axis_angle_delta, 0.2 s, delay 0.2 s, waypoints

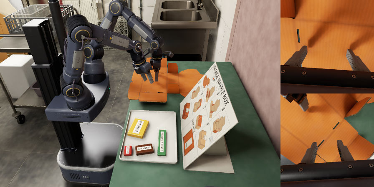R 450 -49 91, 32 9 -94, 71 -69 17, 48. L 494 116 26, 0 0 -100, -1 -100 0, 95. Base. Camera 546 -1113 744, -11 81 -57, 99 11 -4

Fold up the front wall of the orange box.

right position: -8.4 3.1 -3.0; rotation: -0.49 -0.30 0.82 28.2
left position: 0.0 0.0 -2.2; rotation: -0.47 -0.08 0.88 0.1
base: 0.0 0.0 0.0
